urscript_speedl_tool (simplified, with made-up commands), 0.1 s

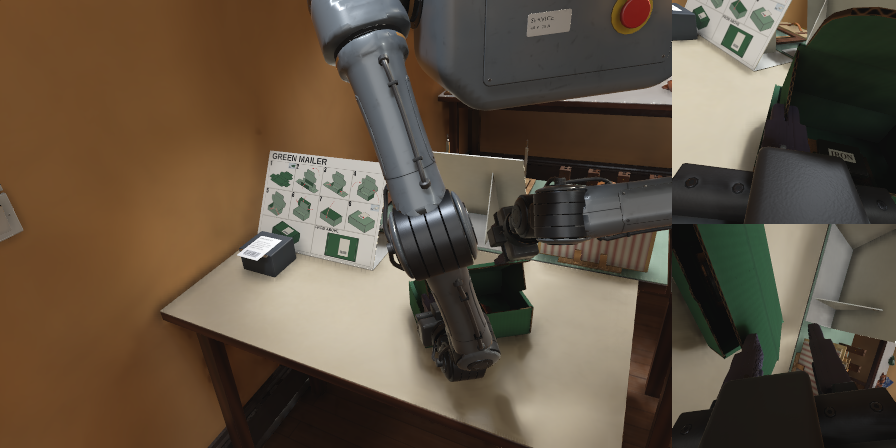R 271 549 845, -7 70 71, -7 -71 70, 47. L 126 676 849, -13 13 98, 99 -5 13, 2. Base. Camera 1565, -5 48 88, 99 11 0

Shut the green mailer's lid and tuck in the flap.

right: speedl(in_tool([0.002, -0.076, 0.050, -0.03, 0.00, -0.01]), a=5)
right: rq_move(119)
left: speedl(in_tool([0.000, -0.004, -0.001, 0.00, 0.00, 0.00]), a=5)
left: rq_move(254)
set_base([0.000, 0.000, 0.00])
